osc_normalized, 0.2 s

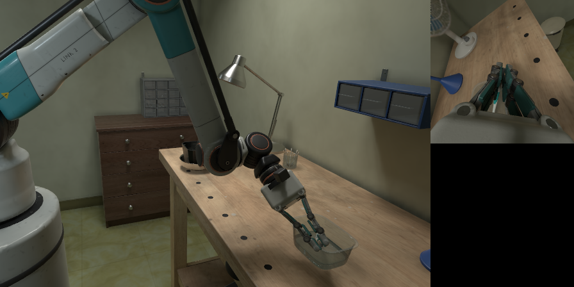R 314 -608 92, -41 -71 -57, -36 70 -62, 8. Camera -295 -606 480, 89 35 -30, 38 -92 4

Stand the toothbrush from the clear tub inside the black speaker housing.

[0.002, -0.068, 0.134, 0.015, 0.041, 0.110, 1.00]
